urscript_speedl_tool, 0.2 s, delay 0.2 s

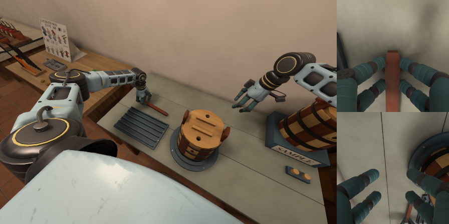R 330 409 328, -18 98 10, -50 0 -87, 36, tips 18 -26 131, 19 26 131, -19 26 131, -19 -25 131. L -167 609 515, -1 100 1, 56 0 83, 13, tips 18 14 130, 19 -15 131, -19 -15 131, -19 14 130. Base. Head 28 55. Camera 634, 0 82 57, 100 0 0

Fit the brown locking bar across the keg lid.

speedl(in_tool([0.000, 0.000, 0.000, 0.00, 0.00, 0.00]), a=5) # right
rq_move(171) # right
set_thumb([0.000, 0.000, 0.000]) # right
set_index([0.000, 0.000, 0.000]) # right
set_middle([0.000, 0.000, 0.000]) # right
set_ring([0.000, 0.000, 0.000]) # right
speedl(in_tool([-0.113, -0.097, -0.179, 0.00, -0.01, -0.09]), a=5) # left
rq_move(255) # left
set_thumb([0.005, -0.003, -0.003]) # left
set_index([0.000, 0.000, 0.000]) # left
set_middle([0.000, 0.000, 0.000]) # left
set_ring([0.000, 0.000, 0.000]) # left
set_base([0.000, 0.000, 0.00])
set_head([0.00, 0.00])
